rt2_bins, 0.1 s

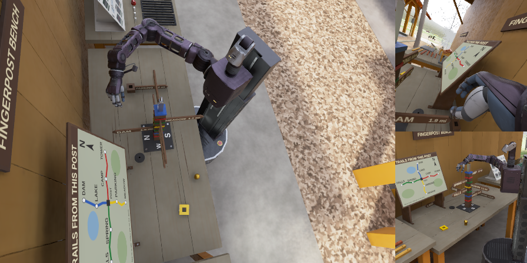R 537 -214 337, 11 44 -89, 78 52 35, 26, tips 13 20 105, 20 59 105, 6 59 105, -9 34 56, -18 32 50. Base. Camera 741 276 1303, -38 -15 -91, -74 64 20

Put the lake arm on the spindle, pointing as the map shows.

0 128 127 121 128 128 128 171 128 128 128 128 128 128 128 128 128 128 128 128 128 128 128 128 128 128
